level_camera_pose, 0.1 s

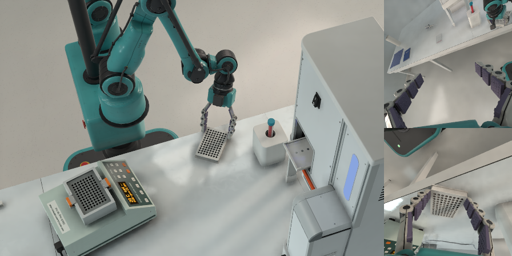R -9 1754 1302, -14 91 -40, 94 0 -35, 80. L 90 1403 1774, 53 62 -58, -85 37 -38, 116. Camera 1778, -4 80 60, 100 5 0
R498939576486591460594500465080 L523851693553562442415537462116

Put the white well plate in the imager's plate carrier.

R498937575485591460594500465070
